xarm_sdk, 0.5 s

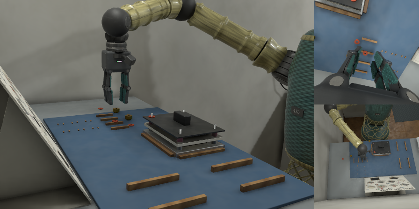R 818 -92 102, 0 0 -100, 99 16 0, 37. Base. Camera 990 931 342, -28 -93 -24, -96 28 3
arm.set_servo_cartesian([818.3, -91.9, 102.5, -179.8, 0.2, 99.1])
arm.set_gripper_position(281)
base.move(0.0, 0.0, 0.0)

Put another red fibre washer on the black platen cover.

arm.set_servo_cartesian([819.5, -91.0, 46.0, -179.8, 0.2, 91.5])
arm.set_gripper_position(205)
base.move(0.1, 0.0, 0.0)
